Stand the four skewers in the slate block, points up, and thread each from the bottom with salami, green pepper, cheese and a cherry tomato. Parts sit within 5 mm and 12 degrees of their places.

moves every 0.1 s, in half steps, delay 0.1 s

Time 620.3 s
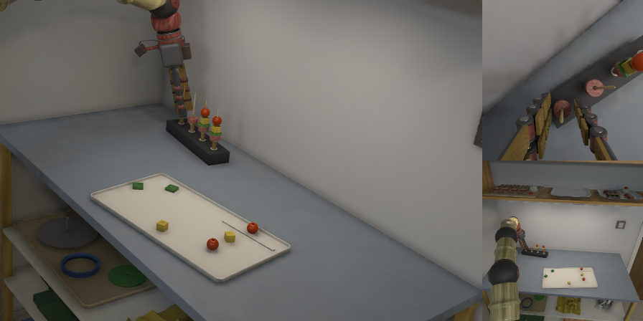C523 R482650681526597500502499400036e407557594

R497492497
hold
hold
R497486497
R491476496
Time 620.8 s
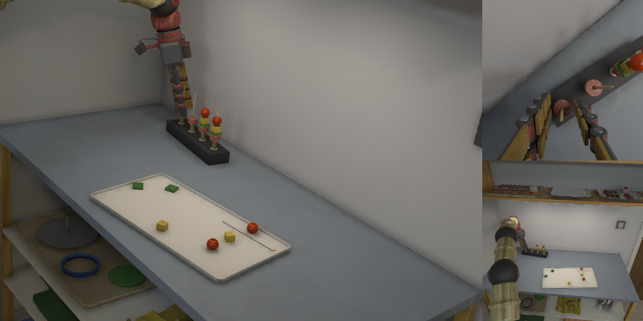C523 R481649680526597500502499400036e407557594

R471470497
R450470495
R438474495
R439476491500498500500
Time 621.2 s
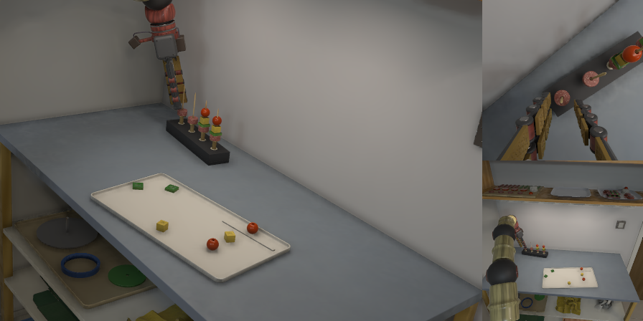C523 R474644680526596500502500400036e402549592

R455484484499494502500
R474490473496488505497
R491496451493480508500
R500500429491472507500
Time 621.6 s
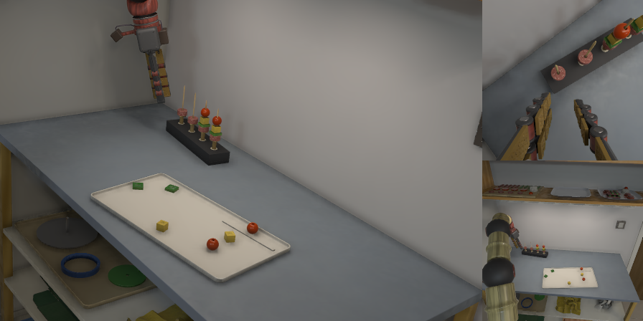C523 R466642676525597500509498400036e398541588

R509502407491468507500
R514508394492468510500
R521510392492468510500
R525512394492468510500
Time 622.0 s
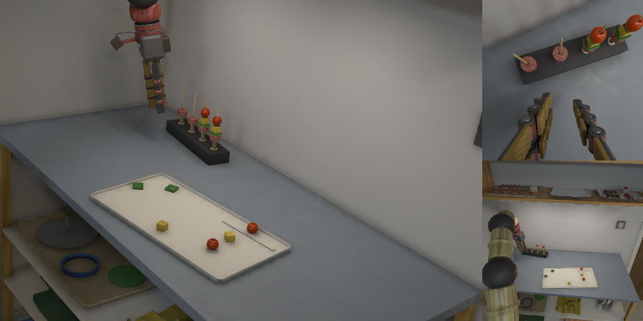C523 R468644657519598499532493406033e401531576

R524512396492466510500
R526510396492464510500
R524510396494462509500
R525510398494462509500
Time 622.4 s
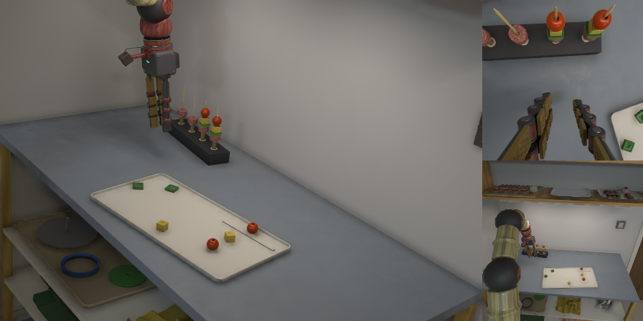C523 R474647635512599499556492418033e404525565

R524512397496462509500
R525512398496462509500
R524510396497464507500
R523510399499464508500
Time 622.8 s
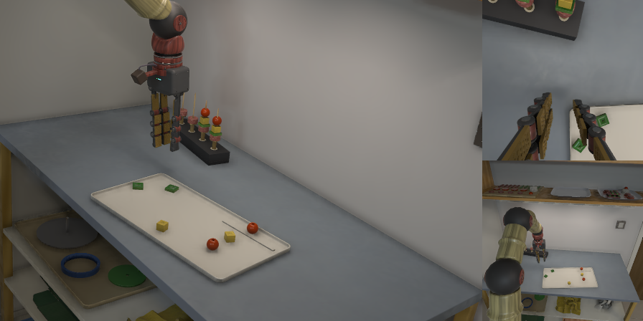C523 R479650613506600499577495437033e409522555

R520508411500468506500
R518506428500474506500
R511504451499482504500
R506502470499488502500
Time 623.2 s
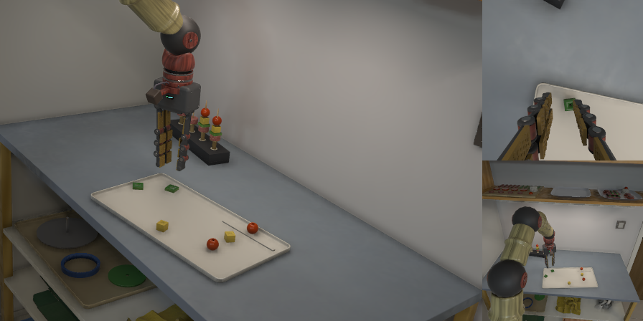C523 R484652596500600501589500455033e412521548

R501500486
hold
hold
hold
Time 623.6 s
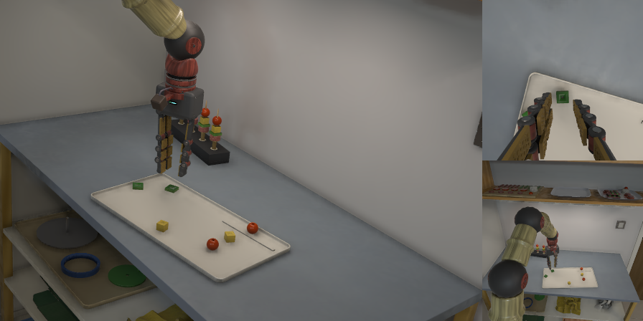C523 R484653593500600500591500458033e412521547

hold
R499506497
R499516497
R499532497
R501538498
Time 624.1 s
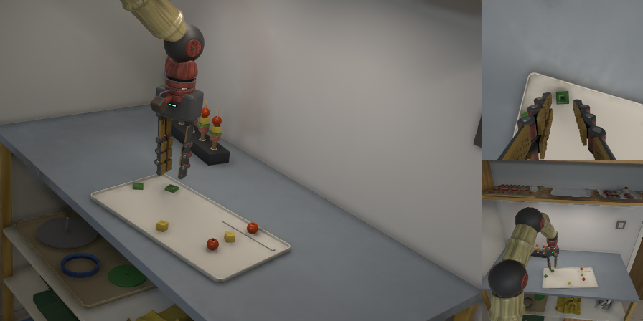C523 R484656593500600500591500458033e414523548

R499534497500502500500
R499522497
R498510499500500500500
hold
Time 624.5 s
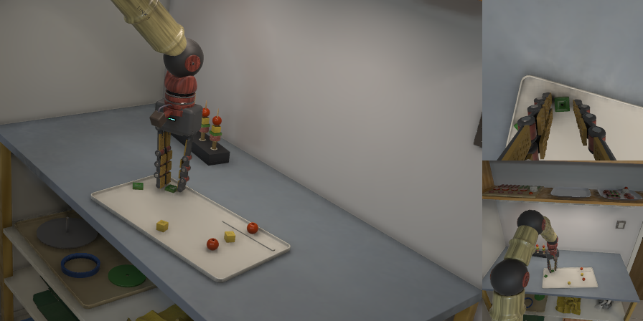C523 R484663593500600500590500457033e416526549

R499496497
R499496497500500500483
hold
hold
hold
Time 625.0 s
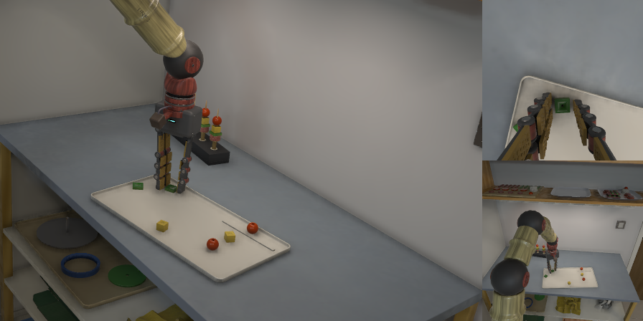C523 R484663593500600500591500458033e416526550

hold
hold
hold
hold
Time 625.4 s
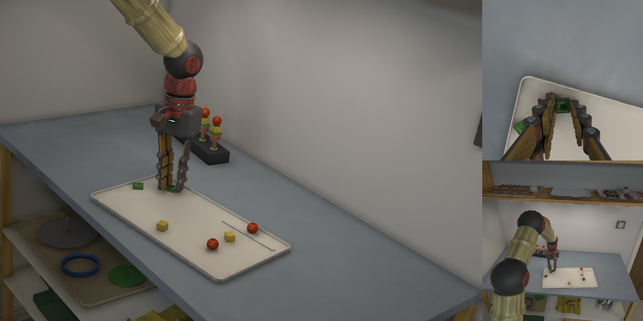C523 R484663593500600500591500458022e416526549

hold
hold
R499488497
R499478497
R500458500
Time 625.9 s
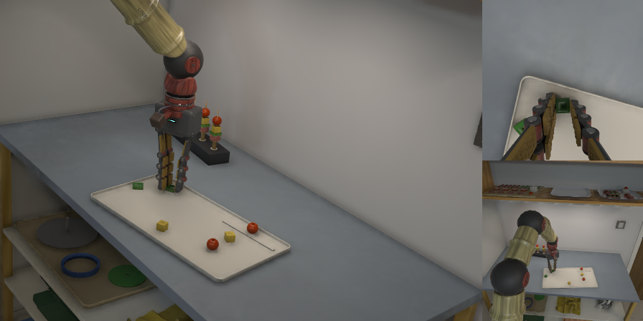C523 R484662593500600500591500458022e415525549

R500446504
R500440515
R501446524
R501460524
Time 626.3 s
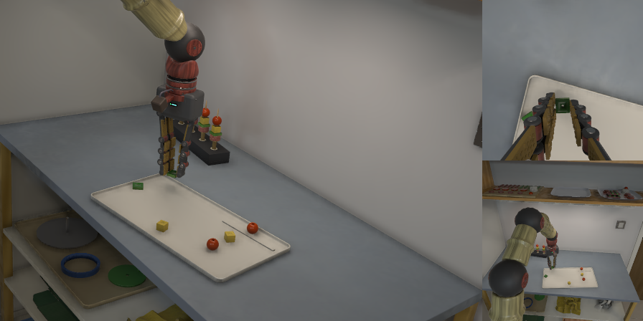C523 R484652596500600500591500458022e412521548

R500476515
R499488504
hold
R499496497
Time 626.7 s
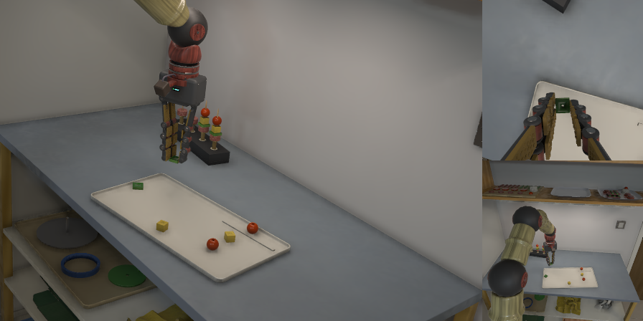C523 R484647599500600500591500458022e411521549

hold
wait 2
B501504500
B503517500
B506531500
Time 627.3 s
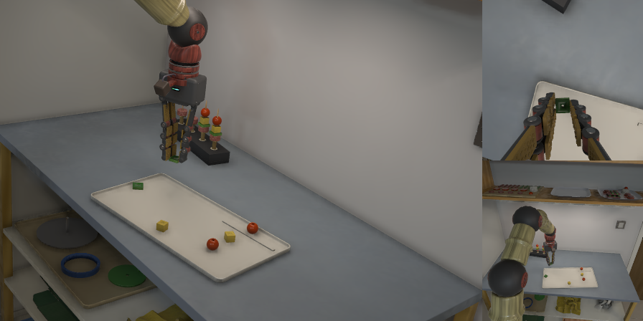C523 R484647600499600500591500458022e411521552

B507538500
B506534500
B504521500
hold
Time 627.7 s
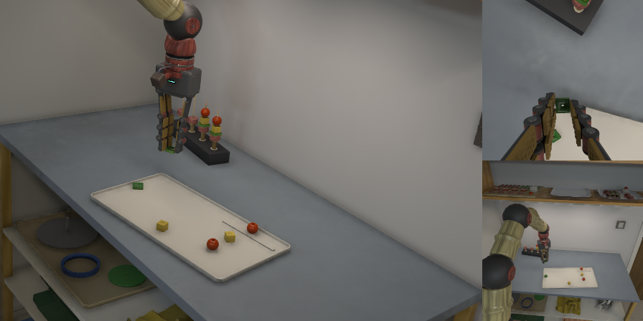C523 R480648615500600499591500458022e407521565

hold
hold
hold
hold
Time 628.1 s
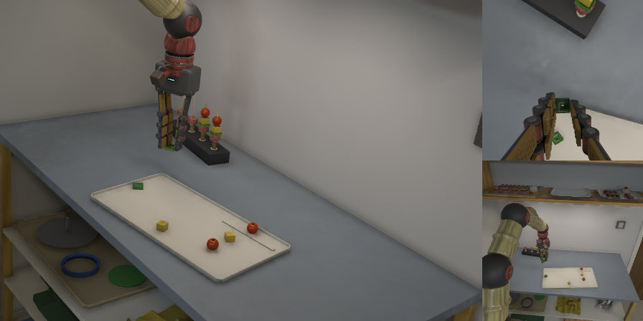C523 R480647614499600500591501458022e407521565

hold
hold
hold
R507494499500498500500
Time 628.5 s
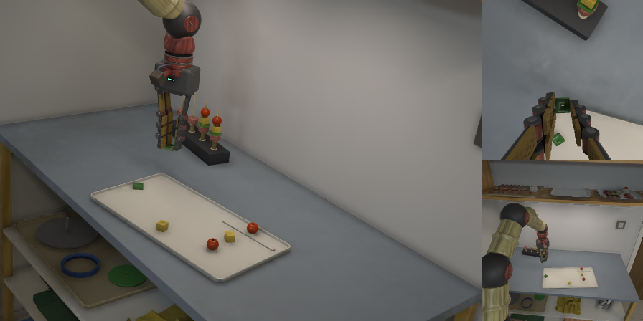C523 R480647615500600500591500458022e407521565

R519490501500496500500
R538482502500492500500
R555476503500488500500
R574468504501484498500
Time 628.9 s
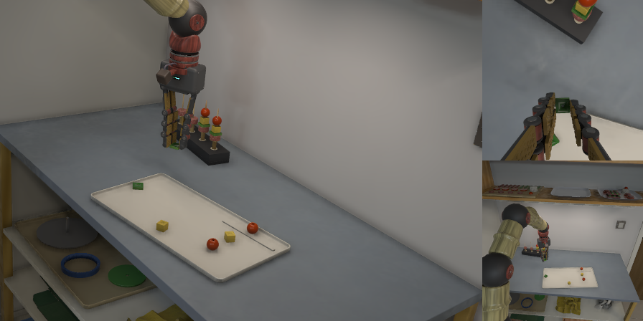C523 R486645615499600499592500462022e411523565

R588464505501480498500
R595458510503476499500
R595458516501474498500
R588456527501470498500
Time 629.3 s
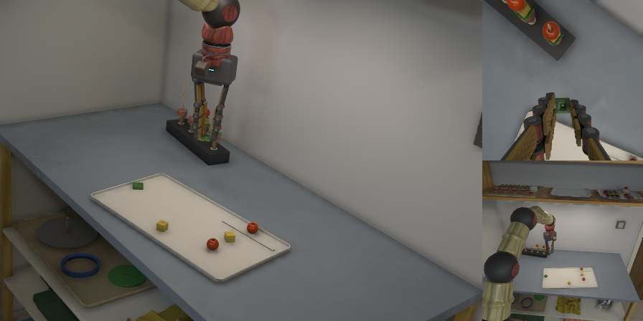C523 R505638617499600500597501477022e422532567

R578454537501466498500
R557458551501464498500
R534462561501464498500
R504468571501464498500
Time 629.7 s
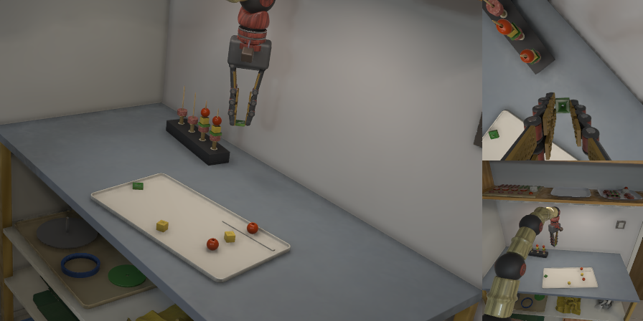C523 R520629626499600500600501502022e431546574

R480470578501464498500
R454478583501466498500
R437484583501470498500
R428490577502472501500
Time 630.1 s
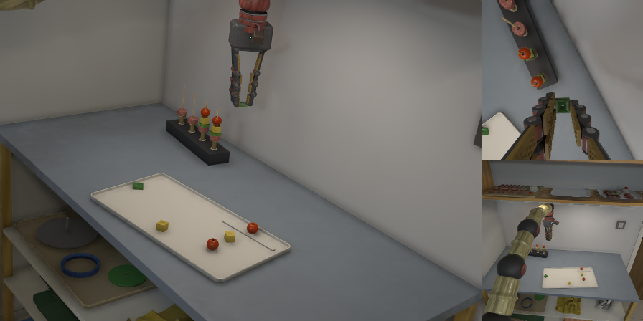C523 R515625644500600499596500527022e428549583

R425492574502474501500
R423496568502478501500
R423496564502480501500
R433494555502484501500
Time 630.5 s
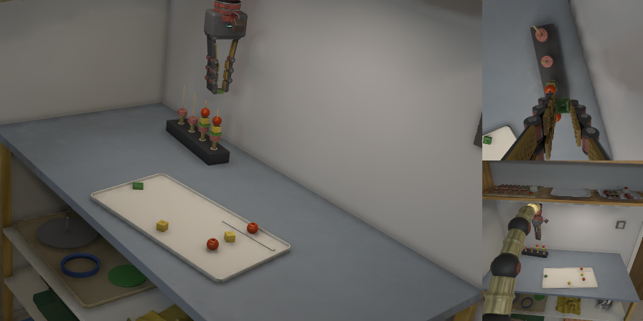C523 R499624660500600500590500544022e419545590

R446496543502486501500
R463496528502490501500
R476496516499494502500
hold
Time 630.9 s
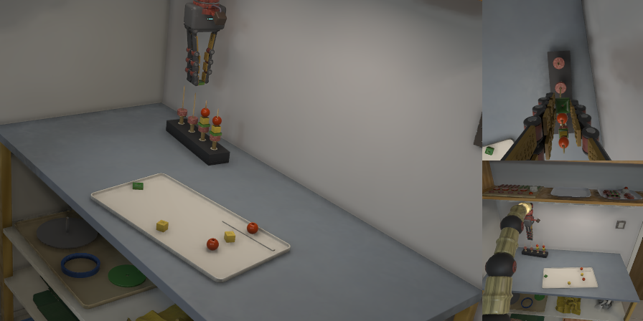C523 R489624669500600500585500552022e415545594

R496498499
hold
hold
hold
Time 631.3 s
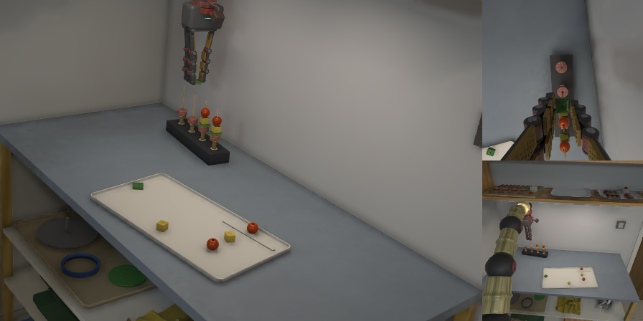C523 R489624669499600500585501552022e415545594

R500504494
R502514490
R502522490
R500522494
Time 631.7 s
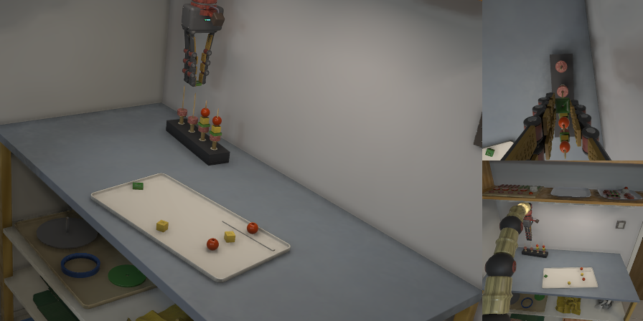C523 R489626669499600500585501552022e416545594

R500522496
R500520496
R498526495
R497536497
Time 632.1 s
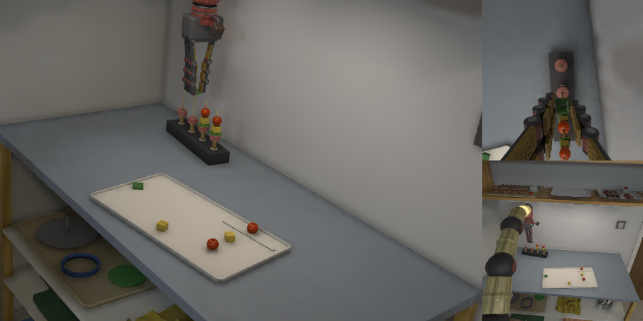C523 R489631668500600500585500552022e416547594

R497554497
R499564497
R499560497
R497546497
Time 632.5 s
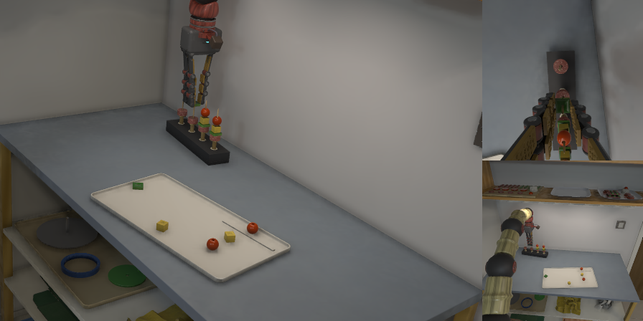C523 R490642668499600500585501552022e417551595

R495534496
R495524496500500500511
R497510497
R497500497
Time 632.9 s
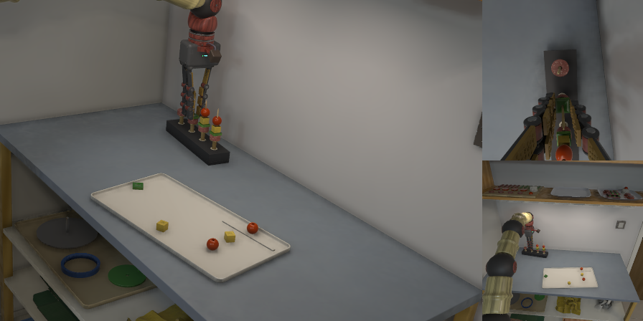C523 R489647668500600500585500552022e418552595

R497496497
R499486497
hold
hold
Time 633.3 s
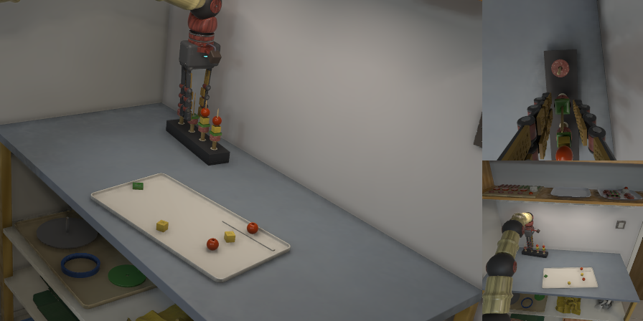C523 R489647668499600500585501552033e417551595

hold
hold
R499486497
R499470497
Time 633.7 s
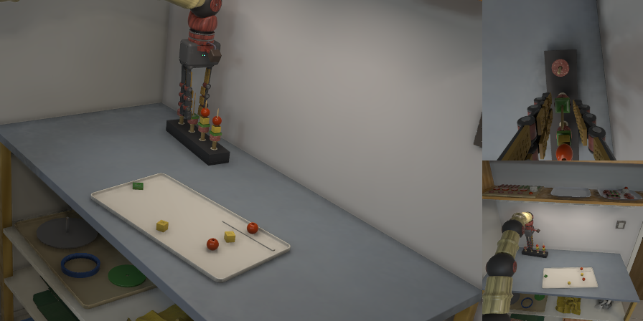C523 R489647668499600500585501552033e417551595

R499446497
R498430495
R496426494
R496432490502498501500
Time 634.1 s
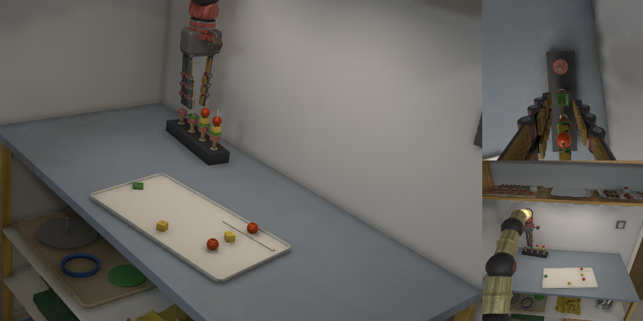C523 R489635668500600500585500552033e416546594

R495456481501494503500
R490482466500488506467
R481512445500482511500
R474532425502478512500
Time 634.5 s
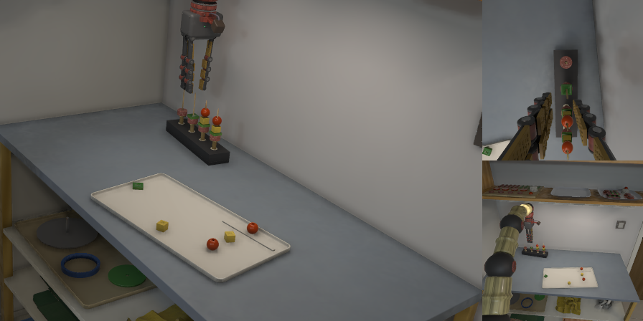C523 R488629663497600500582503558033e415540589

R471548411504476512500
R470556408504476512500
R472560409504476512500
R470558408504476510500
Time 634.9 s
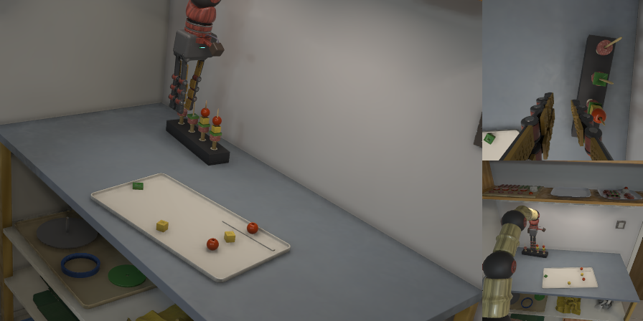C523 R482640645488599502570507571019e415533579

R468552403506476511500
R465542400508474512500
R465532398510474513500
R464524395511474511500
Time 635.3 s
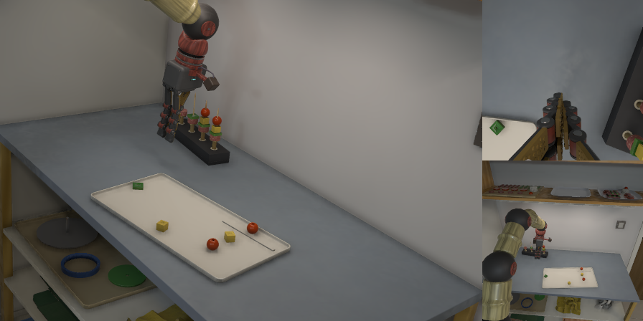C523 R475651625479598505555508583000e415528569

R462516395512474509500
R462508396512476509500
R466498407512480509500
R473494422510484508500
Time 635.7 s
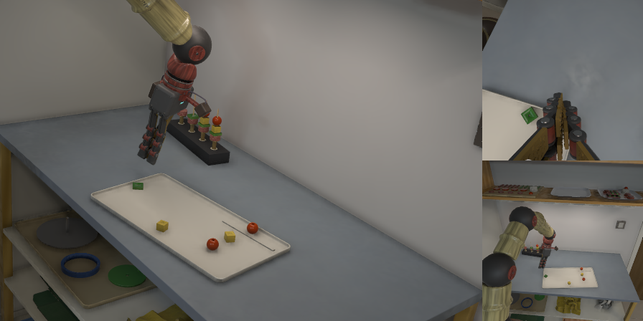C523 R467655603471595509539503592000e413523557

R480494447504488506500
R487494467503492503500
R493496484
hold
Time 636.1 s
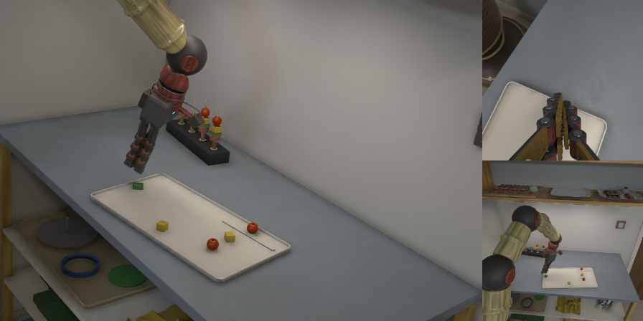C523 R463654593467594512531499595000e412521552

hold
R500496500
hold
hold
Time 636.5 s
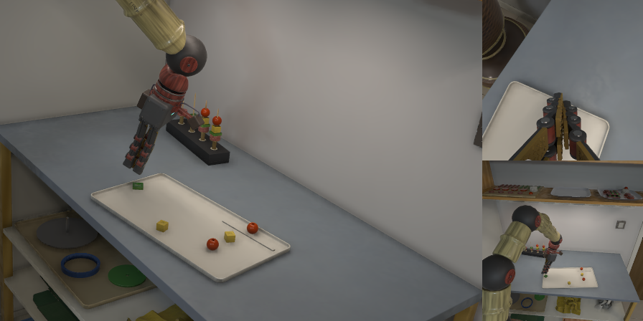C523 R463654593467594511531500595000e412521553

R498506499
R498516499497500501500
R498526499
R498530499
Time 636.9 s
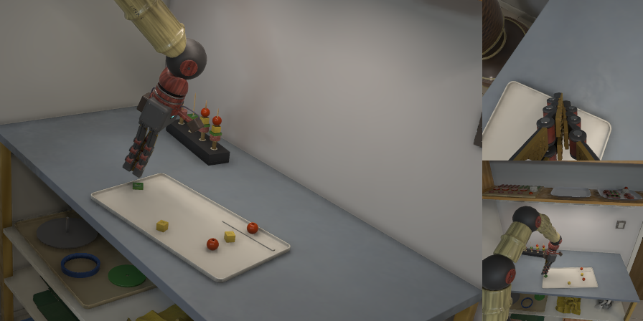C523 R463658593466594510531501595000e414523554

R496526499
R499518497
R505508493
R508508486
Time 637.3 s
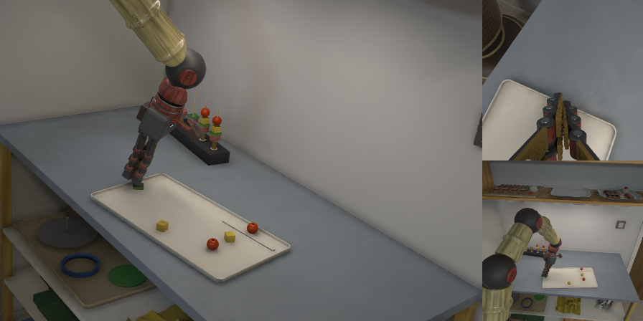C523 R463661593467594510531501595000e416525554

R512506481
R511506477
R511508478
R507506481500498500500
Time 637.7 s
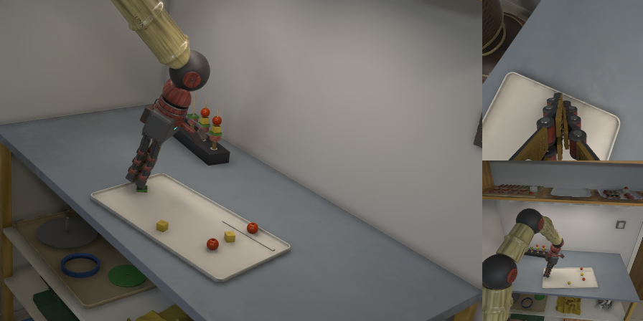C523 R466661590467594510531501595000e417526553

R503506486501496498500
R501504492499494497500
R498500495499490493500
R499494497500486489500
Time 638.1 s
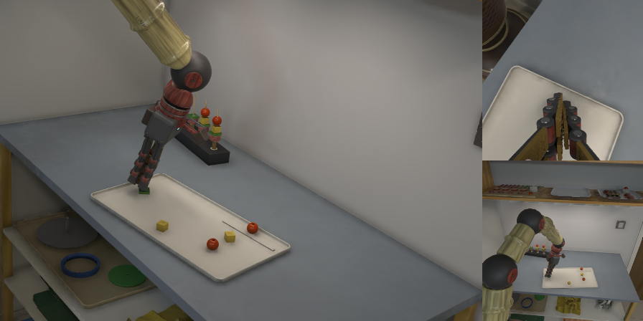C523 R467661588469595508527500596000e416525553

R499488497500482485500
R501480498498478482500
R499478497497474480500
R501478496498474478532
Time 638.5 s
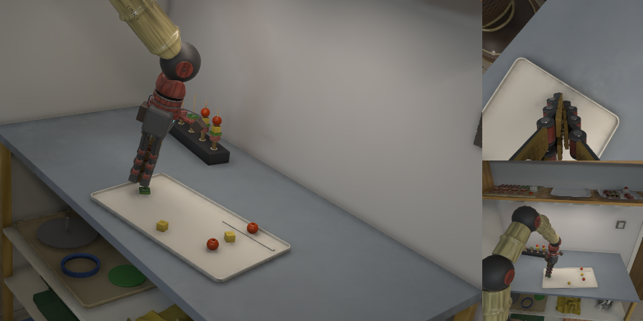C523 R467659588480598503511499599000e410520553

R503480497500474478500
R505478498499474480500
R505482498498478484500
R503486497499484487500
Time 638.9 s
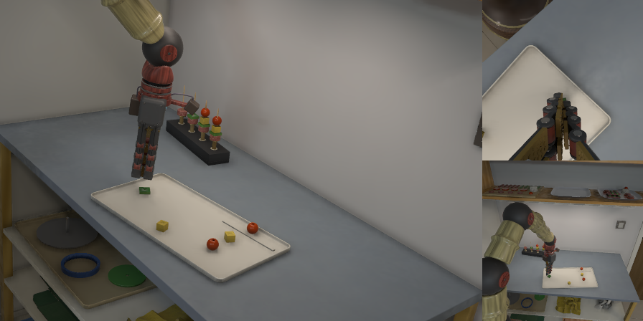C523 R468655588494600500493500600002e403515552

R503490497499490491500
R501492496500494496500
R499496497499496497500
hold
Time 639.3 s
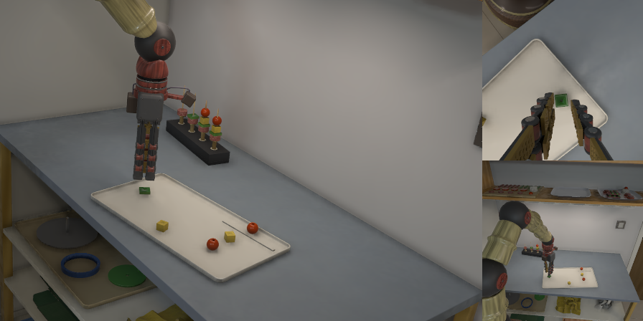C523 R469654588499600499487501599032e401514552

hold
R501496498
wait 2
R501500498502498501500
R501504496502496501500
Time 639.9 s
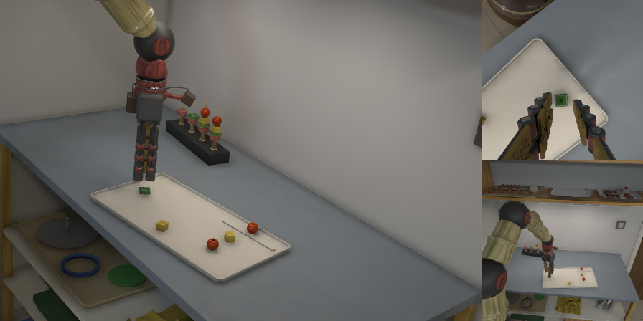C523 R469654588499600499487501599032e401514552

R504512495503492499500
R507518494501490498500
R504526495
R501530498
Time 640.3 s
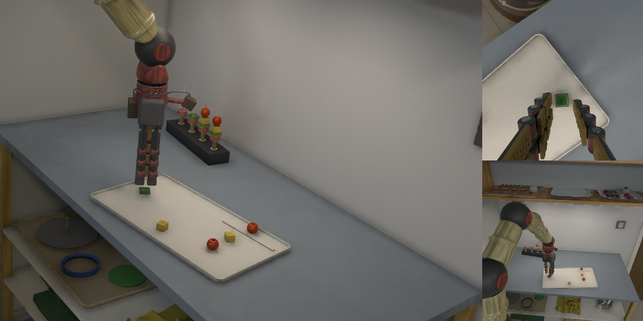C523 R470658587499600500481500598032e403516552

R499526497
R499514497
R499504497
hold
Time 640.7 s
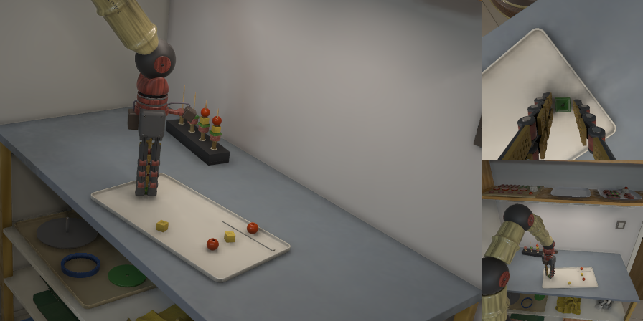C523 R470663587499600500481500598032e405519553

hold
R500496500502500501484
hold
hold
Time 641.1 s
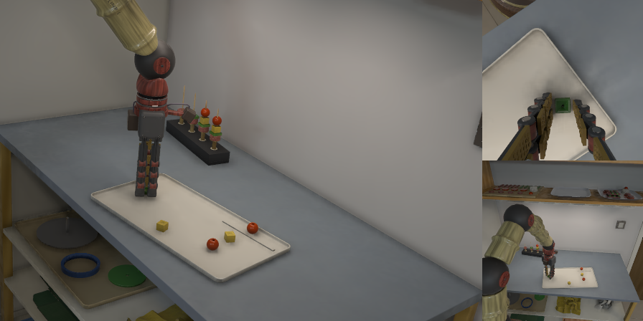C523 R470663587499600500481499598032e405519553

hold
hold
hold
hold
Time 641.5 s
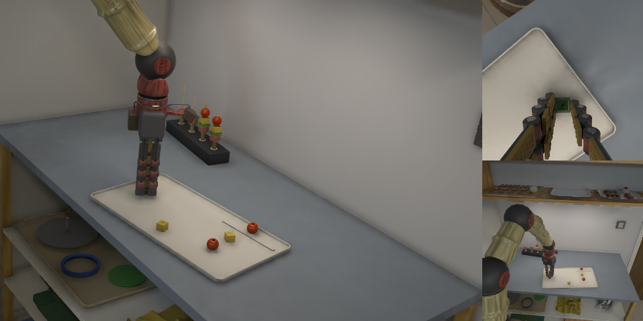C523 R470663587499600500481499598023e405519553

hold
hold
hold
R499488497
R499478497
